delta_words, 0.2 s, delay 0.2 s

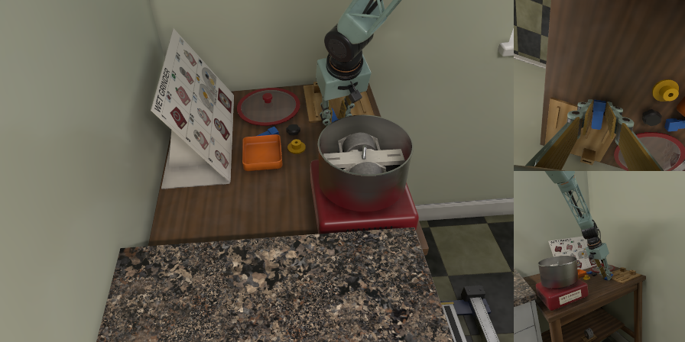R 155 820 1059, -3 94 33, -98 4 -20, 32. Camera 850, -7 69 72, 100 10 0

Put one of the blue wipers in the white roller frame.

R right 0 close 16
